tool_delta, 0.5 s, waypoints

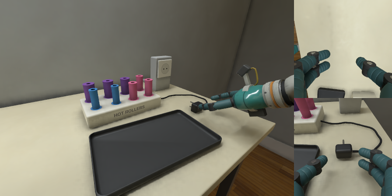R 206 184 370, -46 50 73, 84 -1 54, 55, tips 0 -37 145, 12 35 146, -12 35 147. L -415 16 53, 2 100 1, -54 0 84, 46, tips 0 32 146, 12 -31 147, -12 -31 147. Base. Head -33 24. Camera 1036, 0 41 91, 100 0 0

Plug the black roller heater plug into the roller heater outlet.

R499500510500501500496t500501500i500499500m500499500 L500500500500500500501t500500500i500500500m500500500 B500500500
